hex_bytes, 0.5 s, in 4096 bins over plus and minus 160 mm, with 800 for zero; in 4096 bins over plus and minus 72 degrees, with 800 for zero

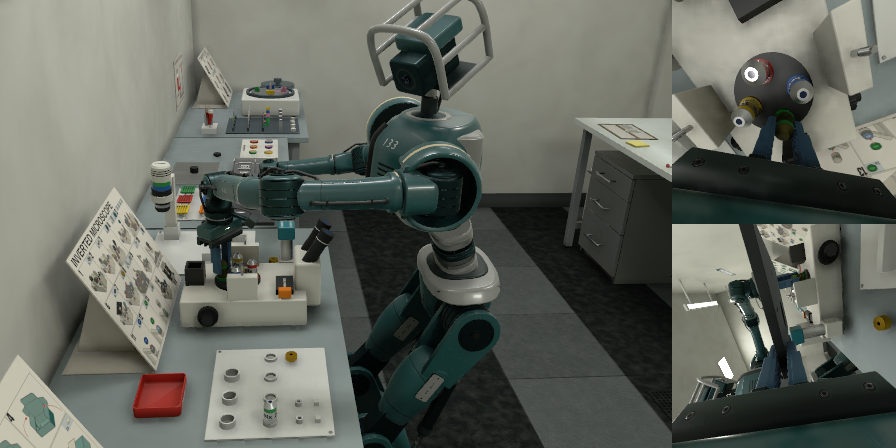R -176 666 1763, 6 1 -100, -1 100 1, 10. L -256 733 1446, 1 100 1, -53 1 -85, 23. Base. Camera 847, 1 39 92, 100 -3 0

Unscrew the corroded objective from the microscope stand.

800800800800800800FF78027FB7F87FC80937AE13800800800
